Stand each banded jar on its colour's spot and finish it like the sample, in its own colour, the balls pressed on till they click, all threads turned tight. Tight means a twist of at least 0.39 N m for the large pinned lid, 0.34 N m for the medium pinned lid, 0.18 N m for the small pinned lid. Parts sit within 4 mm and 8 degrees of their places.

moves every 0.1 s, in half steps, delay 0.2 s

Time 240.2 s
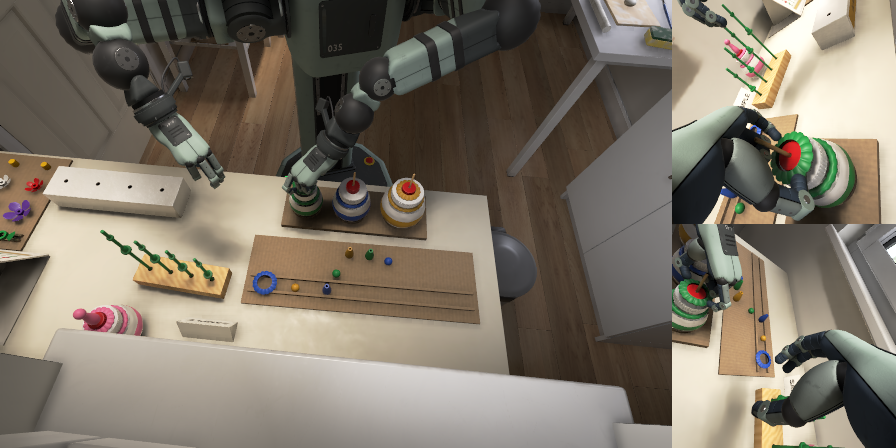C562 R445629346501600499571499430045t512511605i520568605m505568605r492534555e388602408 L488657357491599507576502565029t513489591i513432592m505462553r492464547e573583391

L500494502
L500492502t500501500i500498500
L502492502t500503501i500497502m500501502r500501502
L502492502t500506504i500495505m500500505r500501504
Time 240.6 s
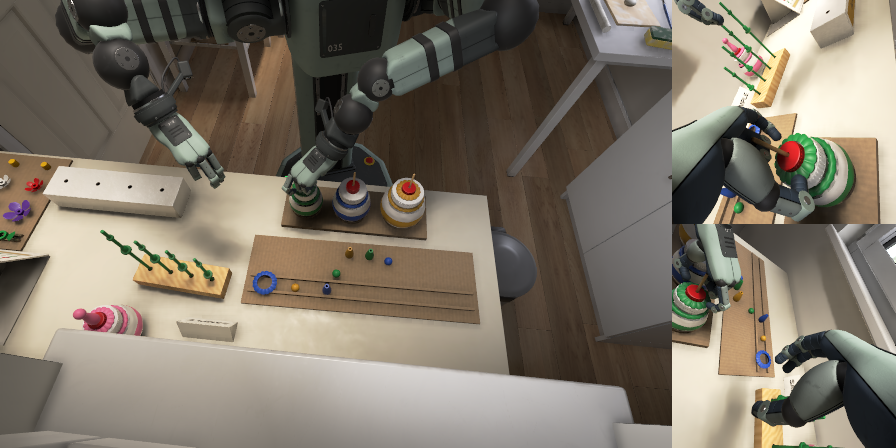C562 R445629346501600498571499430045t512511605i520568605m505568605r492534555e388602408 L488657358492599507576501565030t513489591i513431592m505462553r492464547e572583390

Li500496504m500500506r500502505
Lm500500505r500501505
L502498502m500500505r500501504
Lr500500503
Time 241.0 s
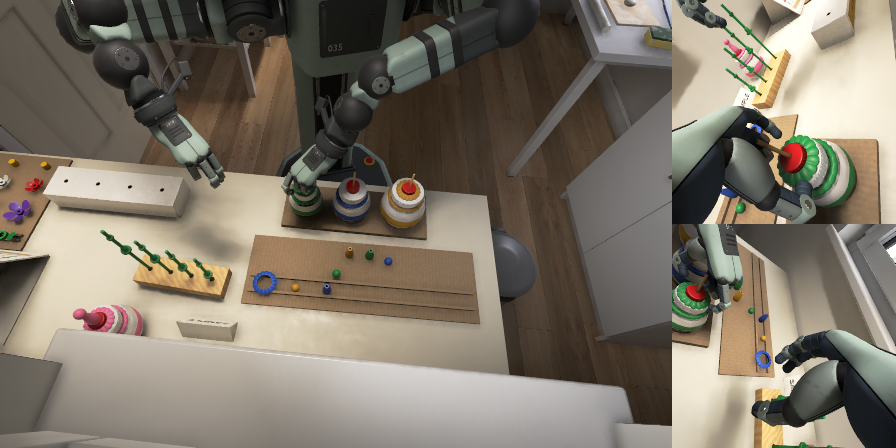C562 R445629346501600498571499430045t512511605i520568605m505568605r492534555e388602408 L488656358492599507576501565038t513495595i513426596m505463558r492466552e572582391

hold
Rt500498500i499503501m500496498 Lm500500501
Rt500491501i497510501m499482490
Rt500484500i495517500m499471474
Rt501482498i495517498m500474466
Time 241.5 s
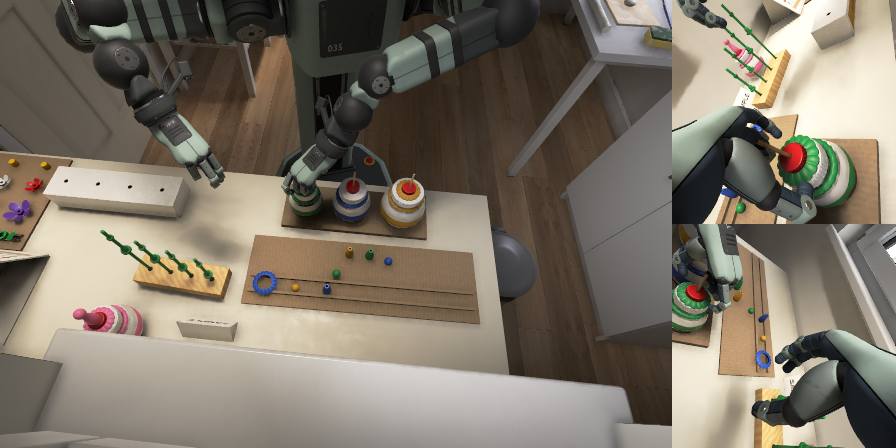C562 R445629346501600498571499430045t512511605i520568605m505568605r492534555e388602408 L488656358492599507576501565038t513495595i513426596m505463562r492466555e572582391

Ri495511497m501486469
Rt500493498m501496485
Rt500497499m501498494
Rm500500496
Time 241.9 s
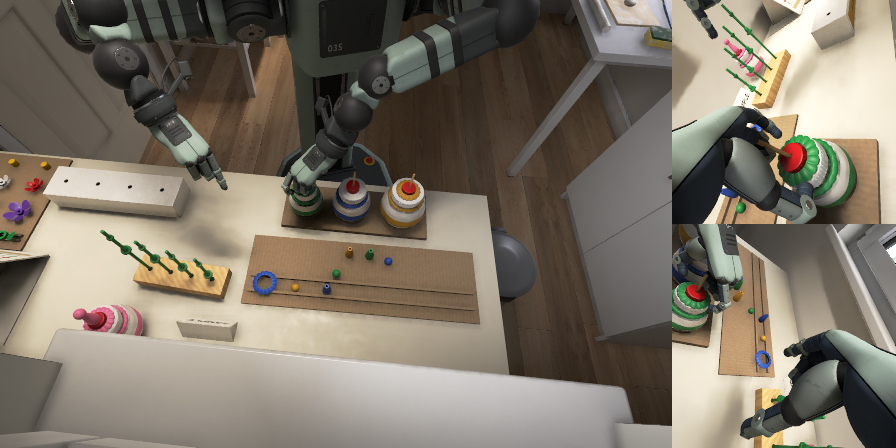C562 R445629346501600498571499430057t513493604i514588605m505537571r492534555e388602408 L488656358492599507576501565038t513495595i513426596m505463562r492466555e572582391

hold
hold
hold
hold
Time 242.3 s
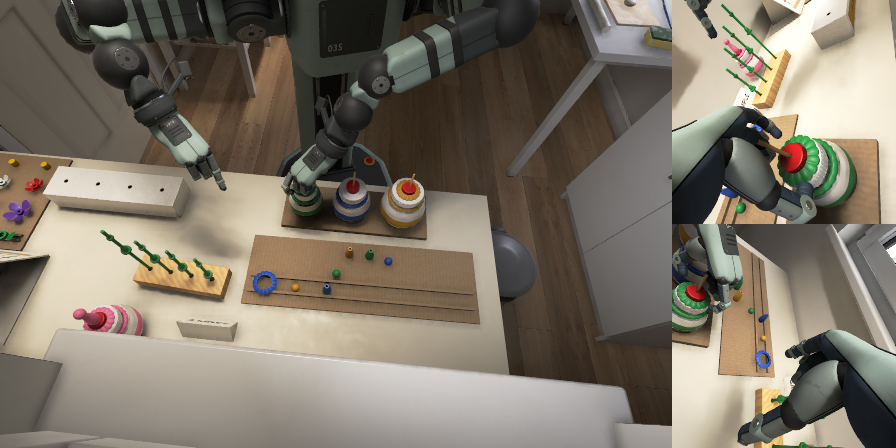C562 R445629346501600498571499430059t513490603i513587605m505536563r492534555e388602408 L488656358492599507576501565038t513495595i513426596m505463562r492466555e572582391

R514518483502504500500t500507502i500498501 L502468502
R525538462502506498500t500509500i500495501 L503436503
R534552450503510497500t500509498i500492496 L514422503e512462519
R538560441503514495500t500506496i500492495 L527422508500498500500e525462524
R541564437503514495500t500505494i500496495 L558444517500494498500e549468529
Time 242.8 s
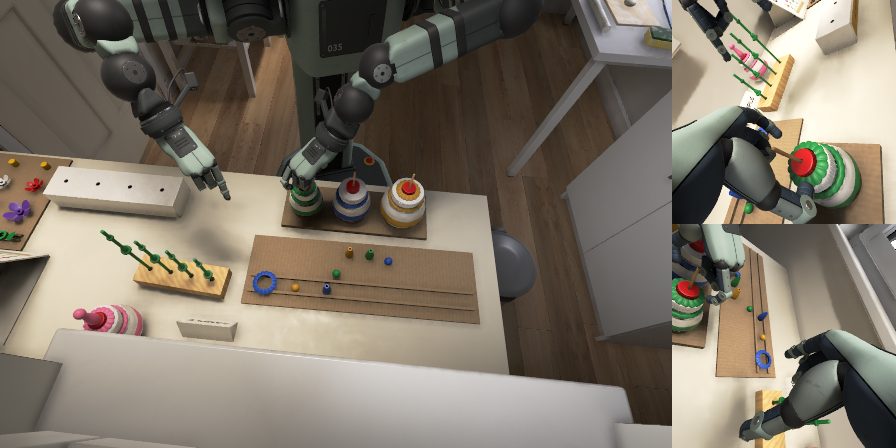C562 R448633342501600500570499428053t513495604i513584605m505536562r492534555e389600406 L488649358492599507576501565038t513495595i513426596m505463562r492466555e573578392

R541564437503514495500t500504497i500499498 L585468525500490498500e572480534
R541564437503514495500t500505499i500495499m500500499 L596482528498488500500
R541564437504514493500t500501498i500500498m500501500 L598486528498486498500
R538564439502514492500t500502499i500499500 L598488528498486498500
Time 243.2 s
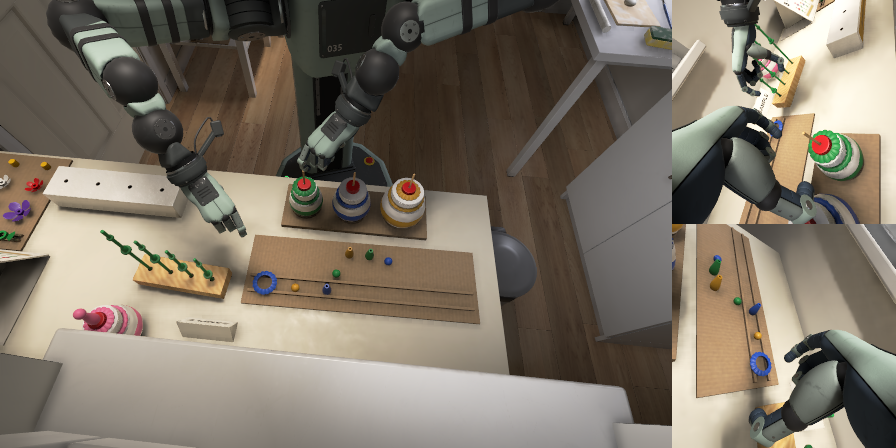C562 R456648328505600504562500421041t513503599i513576601m505536562r492534555e394594396 L500637361493599507573501569038t513495595i513426596m505463562r492466555e584571399

R535560442501512494500t500505499i500496501m500500499r500500499 L596488527498486498500
R531548454501510496500t500499499i500500498m500499500r500500501 L596490529498486498500e573506557
R524534466t500501500i500498499r501500500 L598492530499486496500e571512561
R514518483t500504500i500495499m500500498r500500498 L596492527499486496500
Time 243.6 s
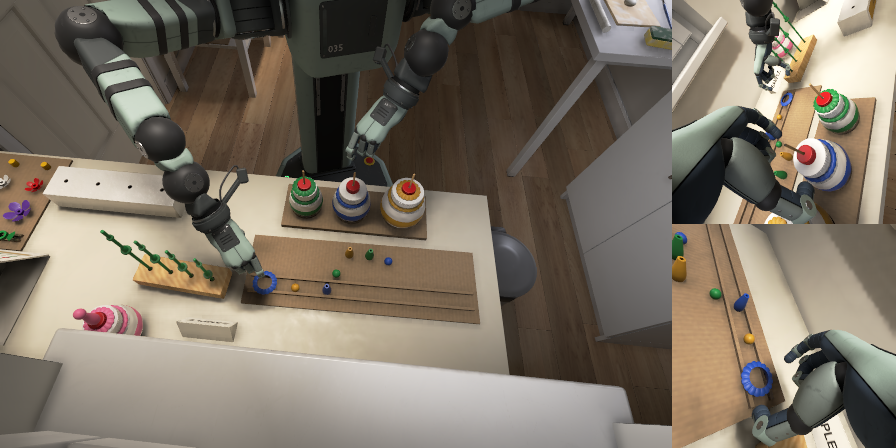C562 R465662314510599506554500416037t513506598i513574600m505537562r492534555e405592383 L521634366493600504565501576038t513495595i513426596m505463562r492466555e602569411

Rt500498499i500502499m500500501r500500501 L594490527498486498500
Rr500500501 L596490529498486498500
Rt500495499 L598492528500486498500
L597494526500486498500
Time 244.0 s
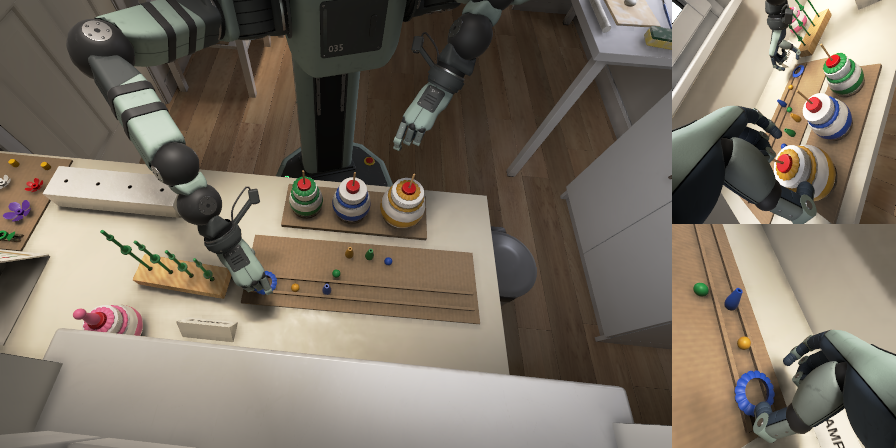C562 R468667309511599506552500414032t513508598i513570599m505536561r492534554e409593378 L540633371495600502557501582038t513495595i513426596m505463562r492466555e617572427

L597494526499484496500
L596492528499486496500e533544573
L596492528499486496500e528550568
L596494528499484496500
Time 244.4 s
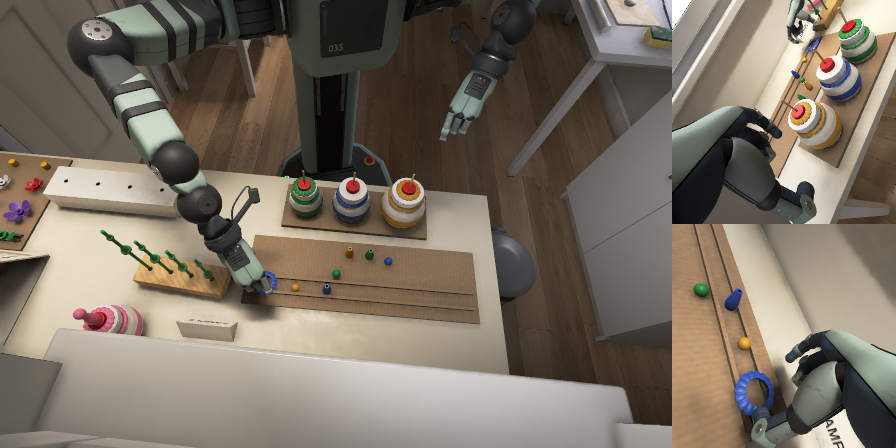C562 R468667309511599506552499414039t513504597i513575598m505536563r492534556e409593378 L565631377496600501546501589038t513495595i513426596m505463562r492466555e628579445

L595494525501486496500
L595494525501486496500
L595494525499486496500
L594492527498486498500
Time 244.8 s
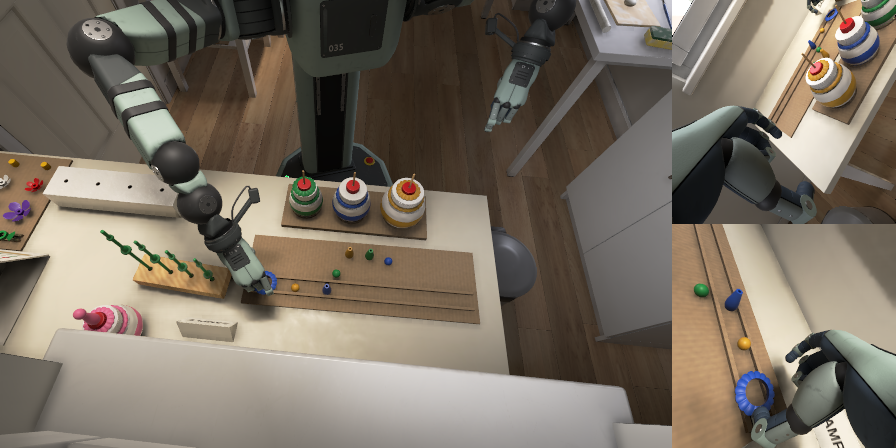C562 R468667309511599506552499414039t513504597i513575598m505536563r492534556e409593378 L587630383498600500536501593038t513495595i513426596m505463562r492466555e633590461

L590492526500488498500
L573496520
L552496514
L527498508
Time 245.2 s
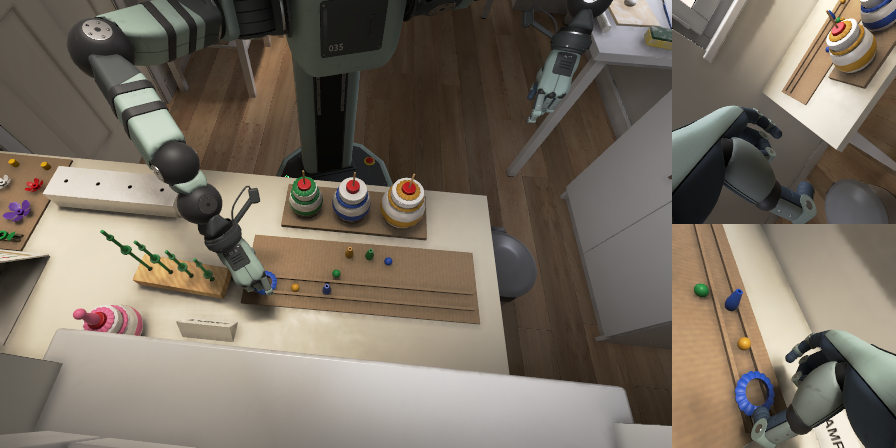C562 R468667309511599506552499414039t513504597i513575598m505536563r492534556e409593378 L608629389499600499527501596038t513495595i513426596m505463562r492466555e633600470

hold
hold
hold
hold
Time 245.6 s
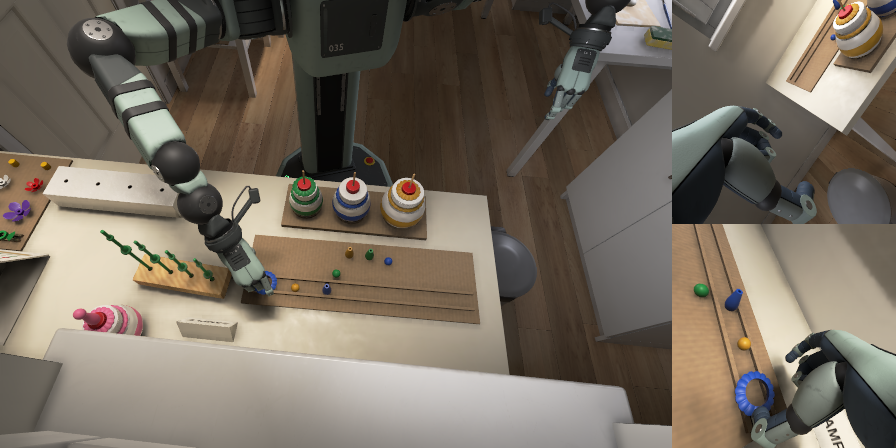C562 R468667309511599506552499414039t513504597i513575598m505536563r492534556e409593378 L615629391500600500526501597038t513495595i513426596m505463562r492466555e633602472

hold
R498498502 L498498502
hold
R498498502
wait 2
R498516502
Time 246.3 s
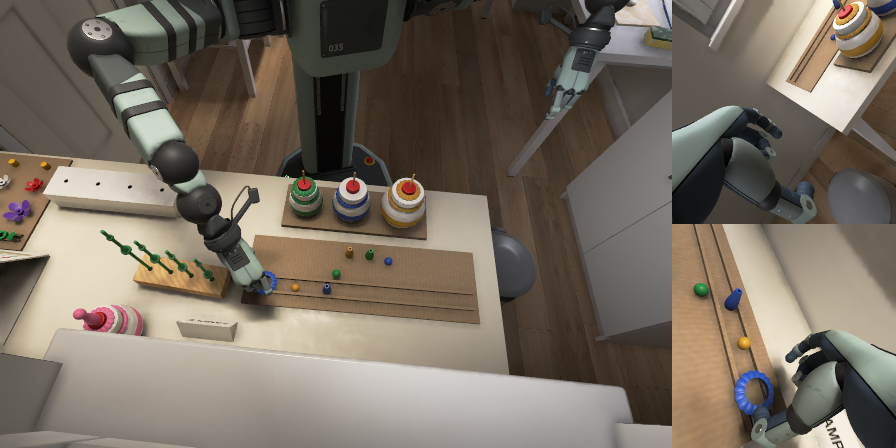C562 R468667309511599506552499414039t513504597i513575598m505536563r492534556e409593378 L615629391500600500526500597038t513495595i513426596m505463562r492466555e633601472

R498536502500500498500
R498542502
R498536502
R500528502500500500500
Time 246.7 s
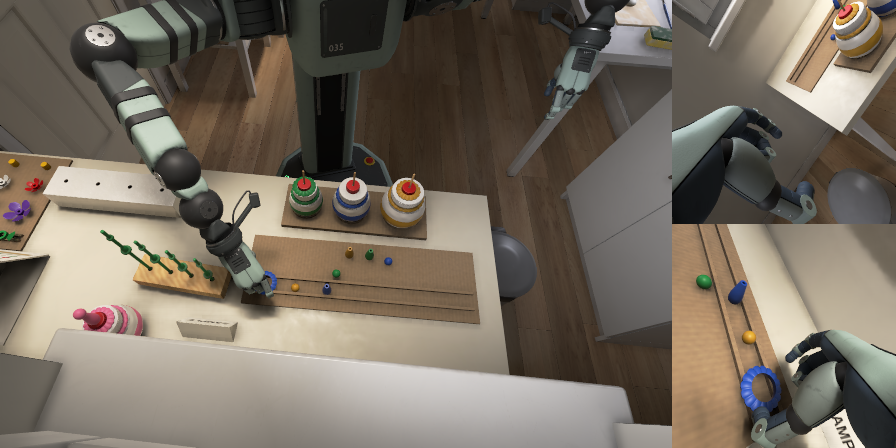C562 R468672309512599506552499414039t513504597i513575598m505536563r492534556e409594378 L615629391500600500526500597038t513495595i513426596m505463562r492466555e633601472

R500520502t500502498i500498498e503516495
R500510502t500505495i500495494
R498504502t500505494
R500502502t500504496i500496496
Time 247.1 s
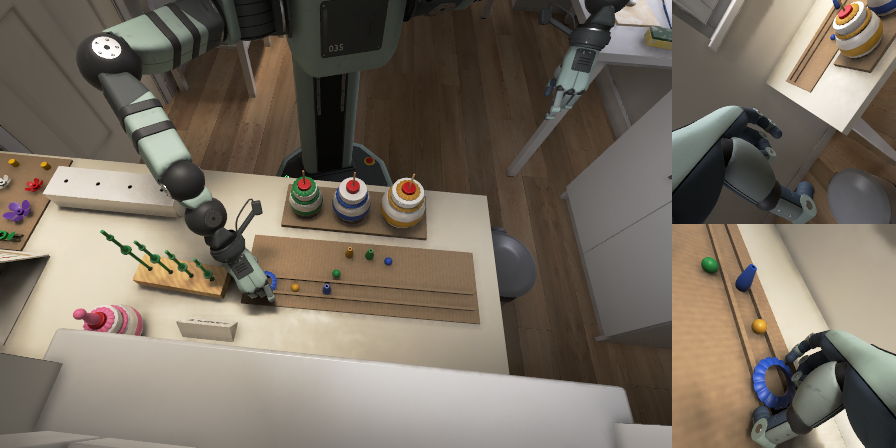C562 R468678309512599507552500414037t513505596i513573597m505536563r492534556e410598376 L615629391500600500526500597038t513495595i513426596m505463562r492466555e633602472

R500504502t500505498i500496499
Rt500505499i500496499
Rt500502500i500499500
Rt500503500i501496499m500500499r500500499
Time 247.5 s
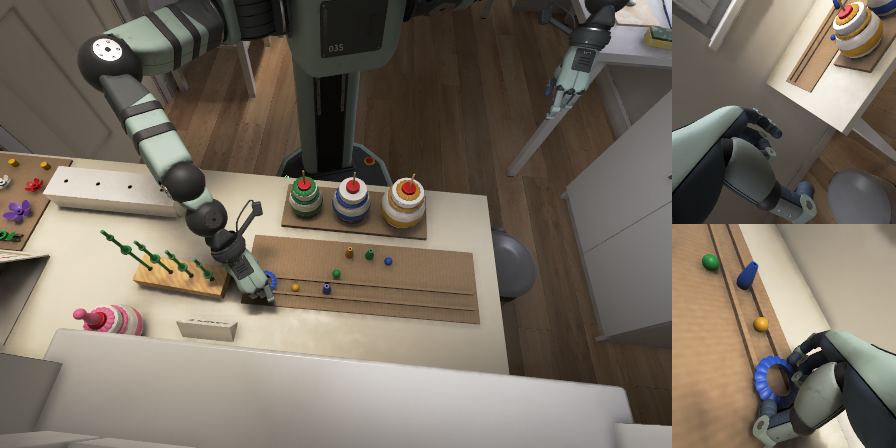C562 R468678309512599506552499414029t513510591i513569592m505536563r492534556e410598376 L615629391500600500526500597038t513495595i513426596m505463562r492466555e633602472

Ri501495499m500500497r500500497
Rt500504499i501494499
Rm500500497
Rt500505499m500500497r500500498
R498500502r500500498
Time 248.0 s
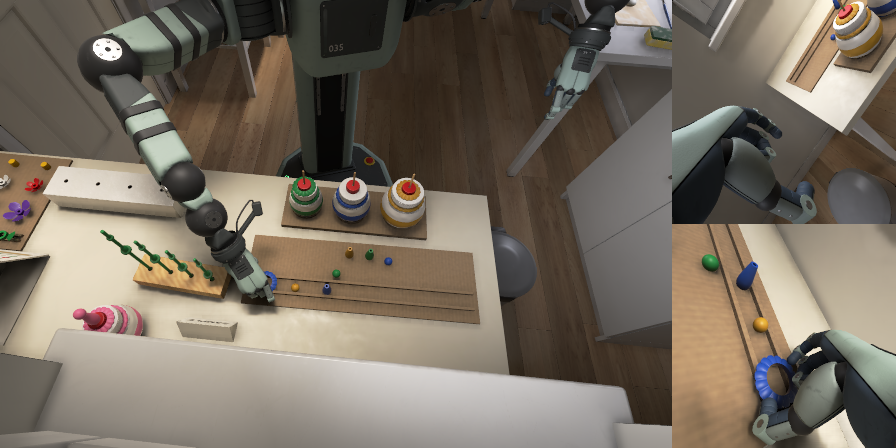C562 R468678309512599506552499414029t513511591i513568591m505536560r492534553e410598376 L615629391500600500526500597038t513495595i513426596m505463562r492466555e633602472

R498498502t499506499i501492499m500500497r500500498
R500494502r500500498
R500490502
R500484502t500507499i501491498m500500498r500500498
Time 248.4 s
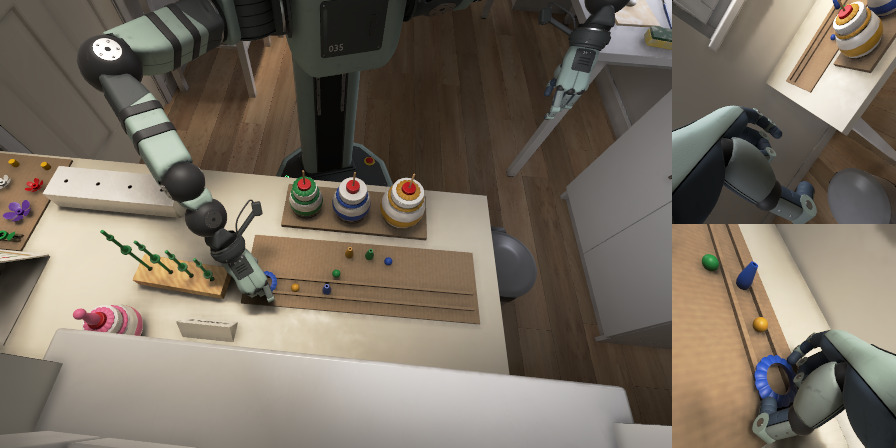C562 R468678309512599506552499414028t514511591i513569591m505536557r492534551e410598376 L615629391500600500526500597038t513495595i513426596m505463562r492466555e633602472

R501478504
R513464515500496500500
R528448529500490500500t500507498m500501498r499501499
R544438542500482500500
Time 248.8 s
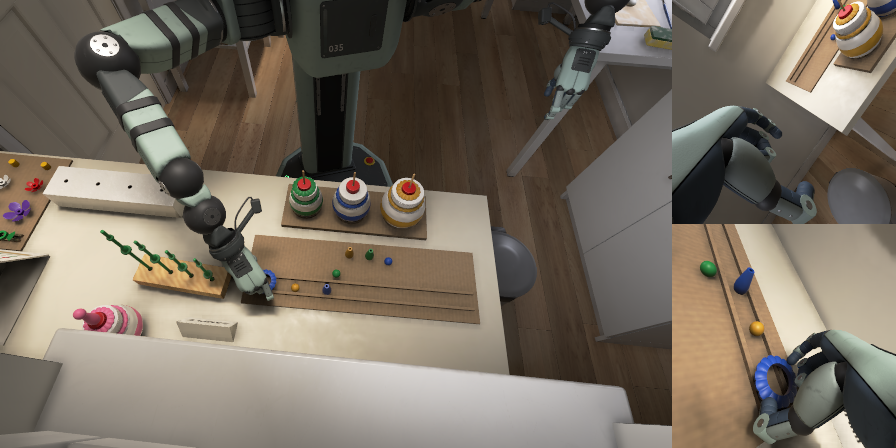C562 R468675309512599506552499414028t513511591i513568592m505536555r492534549e410597377 L615629391500600500526500597038t513495595i513426596m505463562r492466555e633602472

R552436552500474500500
R555436557500472500500i501492498m500501499r500501499
R557438558500472500500
R557440558500470500500
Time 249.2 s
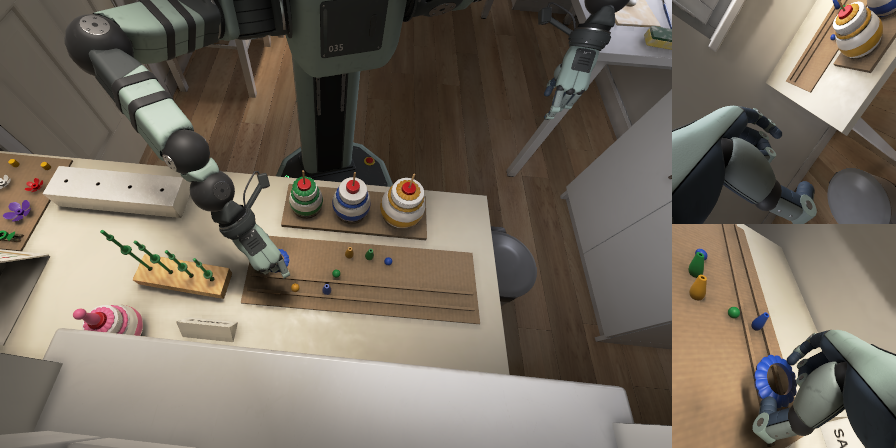C562 R477663318511599507563499422028t514512591i513568592m505537553r491535548e409591379 L615629391500600500526500597038t513495595i513426596m505463562r492466555e633602472

R559442558500470500500e513476497
R558444560500472500500
R560448560500472500500
R562452563500470500500
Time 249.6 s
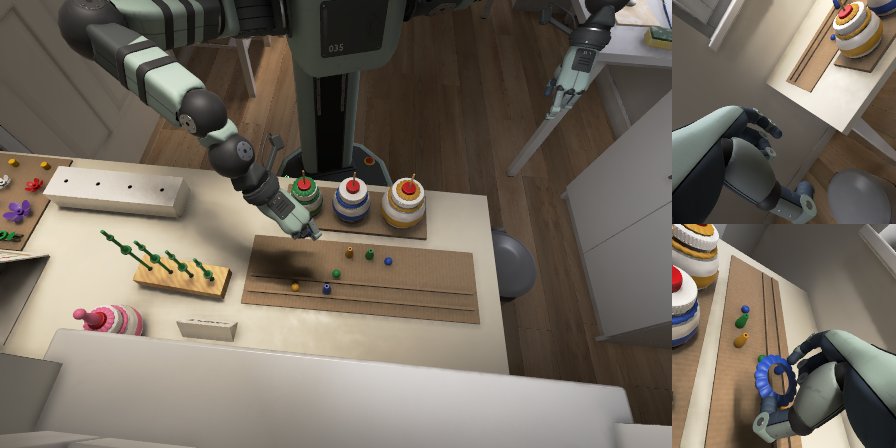C562 R490650331509599509578499438029t514512591i513569592m505538552r491536547e410585380 L615629391500600500526500597038t513495595i513426596m505463562r492466555e633601472

R563458565500470500500
R565470568500472500500
R563488565500476500500
R546524549502486498500
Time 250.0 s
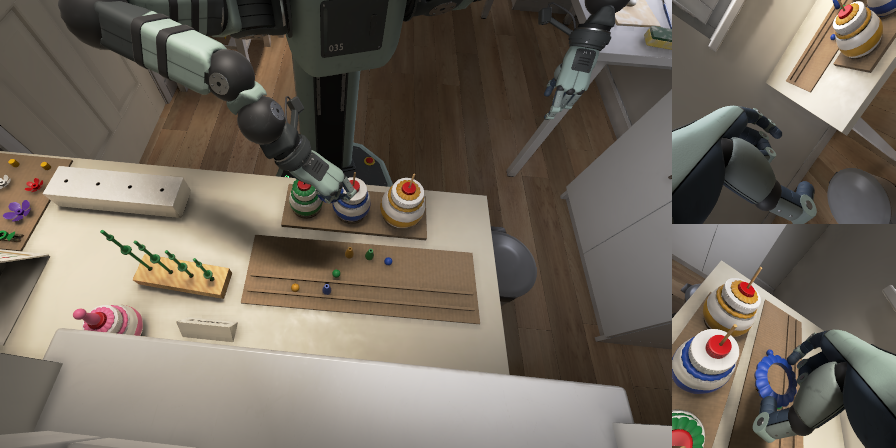C562 R503639345506599510590499457029t514512591i513569592m505538552r491536547e416578379 L615629391500600500526500597038t513495595i513426596m505463562r492466555e633601472

R526556528
R510562512e509532477
R499552504
R495528503
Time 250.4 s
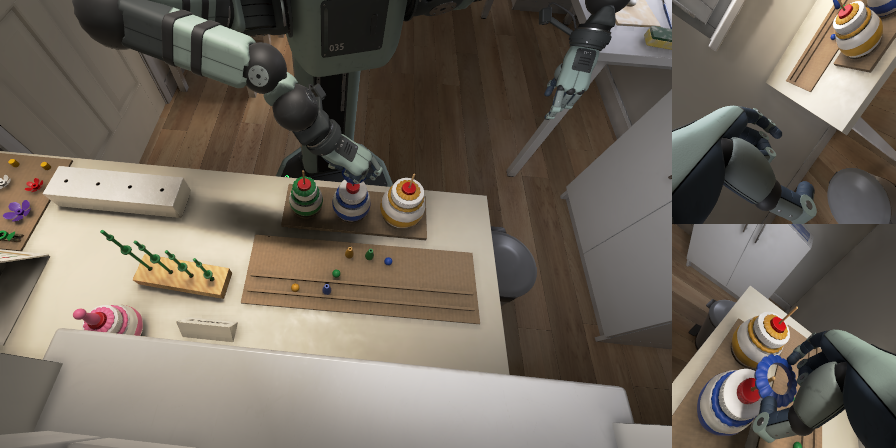C562 R514644355504599512595500468029t514512591i513569592m505538552r491536547e424576374 L615629391500600500526500597038t513495595i513426596m505463562r492466555e633601472

R497508503
hold
hold
R498510500492500500500
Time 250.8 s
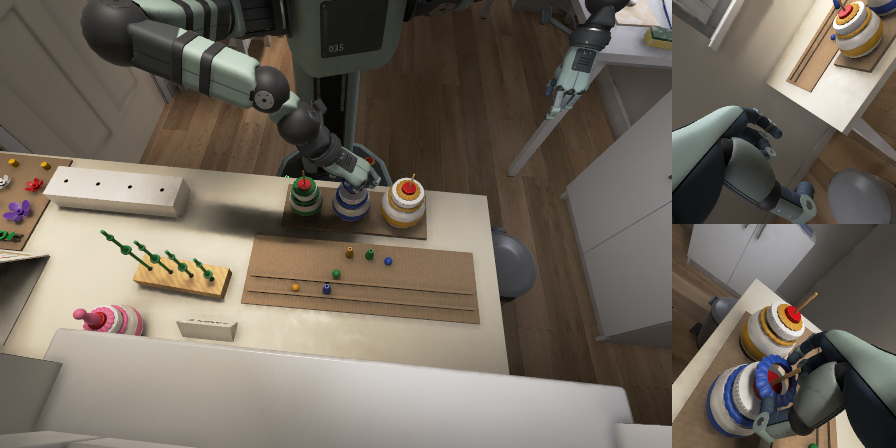C562 R514651356505599512595499467029t514512591i513569592m505538552r491536547e424580372 L615629391500600500526500597038t513495595i513426596m505463562r492466555e633602472

R496520499486498499500
R496522499t498506499r500501499
R496520501498500502500t498504499i501493499r500501500
Rt499501501i500497500r500500501
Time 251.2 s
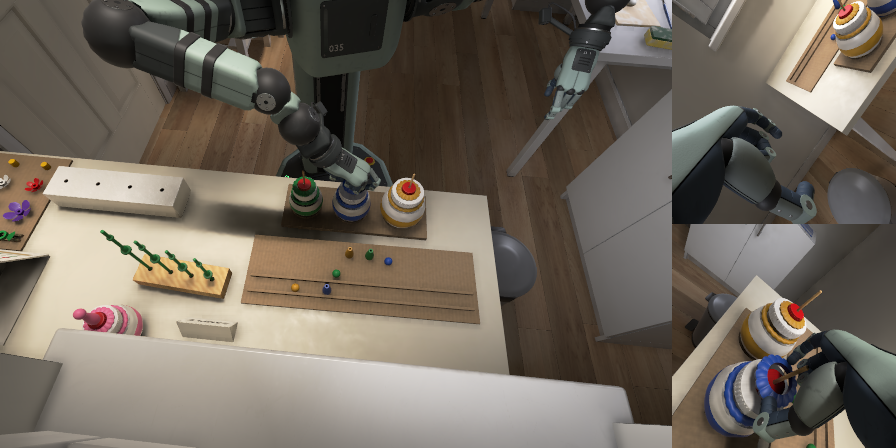C562 R514653356505600506595497468029t514512591i513569592m505538552r491536547e424581372 L615629391500600500526500597038t513495595i513426596m505463562r492466555e633602472

R496514501t500499501i500500501r500499501
R496512501503500503500r500499500
R500498502502500502500t500499501i500501502
R499490504t500495503i500504504m500499503r500499502
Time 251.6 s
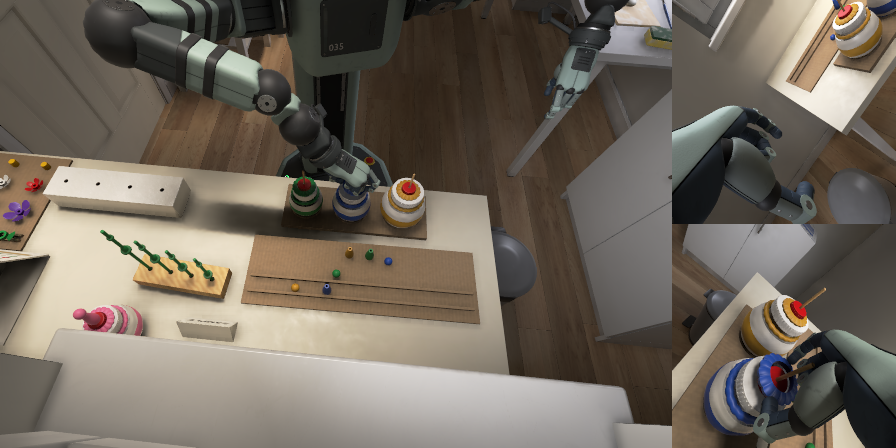C562 R514655355504600505595498468029t513512591i513569592m505538552r491536548e425582371 L615629391500600500526500597038t513495595i513426596m505463562r492466555e633601472

R497490503t499494504i500505504m500500505r500499504
Ri500503502m500500505r500499505
Rm500500505r500499505
Rm500499504r500499504
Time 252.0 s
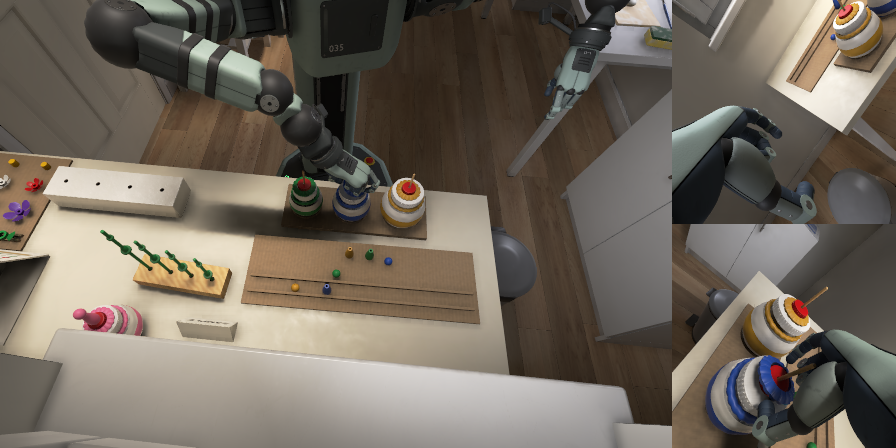C562 R514654356503600506595499468035t513508594i512573596m505537555r491535549e425581371 L615629391500600500526500597038t513495595i513426596m505463562r492466555e633602472

Rm500499504r500500503
R500498502500504500500t500498502i500502502
R500498502500516500500t500497503i500503503m500500502
R498498502502528500500t500497503 L498498502
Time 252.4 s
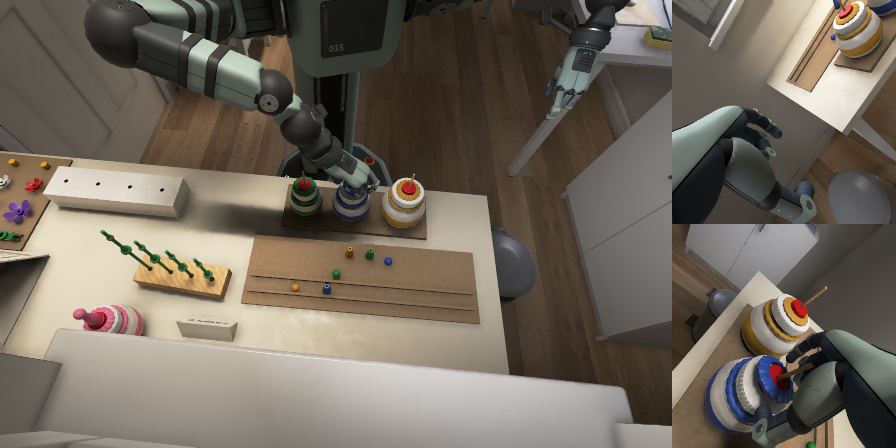C562 R514654355503600506595499468037t513505595i513574596m505537561r491533555e425581371 L615629391500600500526500597038t513495595i513426596m505463562r492466555e633602472

R498496502502532500500
R498496502500534500500
R500496502500534498500
R500496502500536498500
